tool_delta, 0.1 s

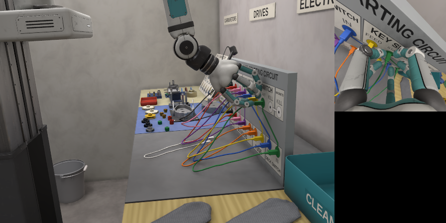R 248 190 865, 79 62 1, -18 25 -95, 38, tips 0 -28 145, 24 -8 145, 15 21 145, -14 23 146, -28 -10 145. Base. Camera 416, -2 25 97, 100 6 0

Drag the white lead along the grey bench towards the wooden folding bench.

R488505472501495498525t500487501i515495502m509512501r491510501l489498501 B500500500
